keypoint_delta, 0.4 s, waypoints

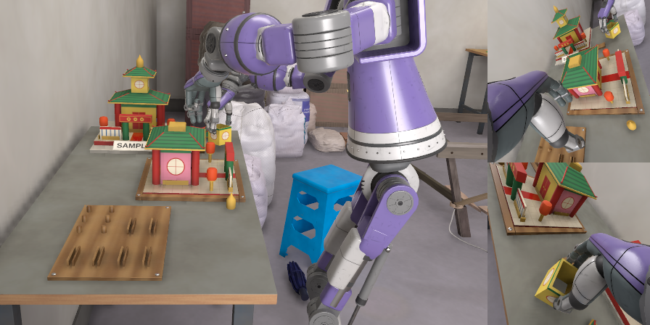R -60 492 1753, 0 100 0, -69 0 -72, 55, tips 15 9 125, 24 79 126, 6 79 125, -10 40 65. L -77 318 1187, 0 100 0, 57 0 -82, 64, tips 15 -7 124, 24 -86 126, 7 -86 125, -10 -40 66. Base. Camera 1346, 2 33 94, 100 -5 0

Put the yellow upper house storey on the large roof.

R483424450493499484507499517t501509499i499495499m500496499r500500496 L500500500498500503503500496i500501500m500500500r500500499
